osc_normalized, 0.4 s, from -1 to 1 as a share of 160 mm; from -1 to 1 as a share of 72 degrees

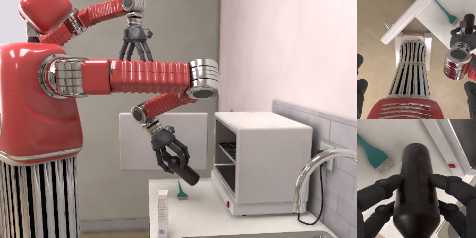R 411 -263 142, 30 -45 -84, 14 -85 51, 31, tips 19 -24 145, 18 24 145, -18 25 145, -18 -26 145. L 398 -35 508, 0 0 -100, 0 -100 0, 126, tips 18 74 147, 18 -74 147, -18 -74 147, -18 74 147. Camera -431 -1082 506, 71 69 -16, 70 -72 0

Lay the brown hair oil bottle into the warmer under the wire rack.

[0.176, -0.042, -0.037, 0.130, -0.219, -0.231, 0.74, 0.000, 0.000, 0.000, 0.000, 0.000, 0.000, 0.000, 0.000, 0.000, 0.000, 0.000, 0.000, 0.000, 0.000, 0.000, 0.000, 0.000, 0.000, -1.00, 0.000, 0.000, 0.000, 0.000, 0.000, 0.000, 0.000, 0.000, 0.000, 0.000, 0.000, 0.000]
